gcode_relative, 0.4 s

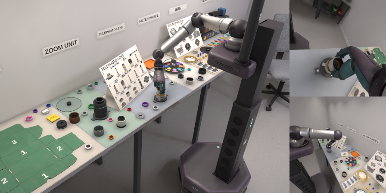R 396 240 70, 0 -1 -100, -75 66 -1, 46, tips 15 16 125, 25 77 126, 6 77 125, -10 43 55, -22 42 51. Base. Camera -526 1434 1056, 55 -61 -57, -73 -68 3

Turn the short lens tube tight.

G91 G1 X-1.9 Y0.4 Z-0.3 A-0.2 B0.3 C-40.6 S31.0
M100 (thumb) 0.4 -1.2 0.0
M100 (middle) 0.1 -1.2 -0.7
